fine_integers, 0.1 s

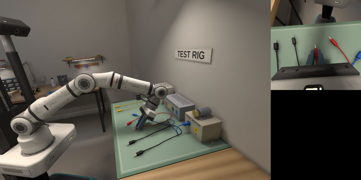R 639 108 25, -53 -25 -81, -42 91 0, 11. Camera 760 -465 442, -19 92 -33, 98 17 -9
63916,10837,2458,5382,-24715,1789,1135

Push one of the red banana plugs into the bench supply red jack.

63907,11933,5326,6357,-24518,2101,34
